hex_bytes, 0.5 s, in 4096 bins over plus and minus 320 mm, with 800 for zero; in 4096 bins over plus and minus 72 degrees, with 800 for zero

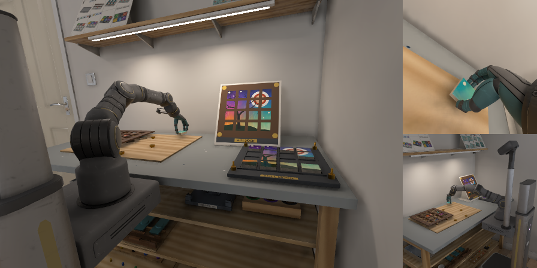R -131 230 1133, 0 100 0, 64 0 77, 43, tips 13 11 104, 18 67 105, 3 67 105. Base. Camera 273, -1 22 98, 100 6 0

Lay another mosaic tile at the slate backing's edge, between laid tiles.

5097267637FF7F9949A45800800800800800800800800800800800800
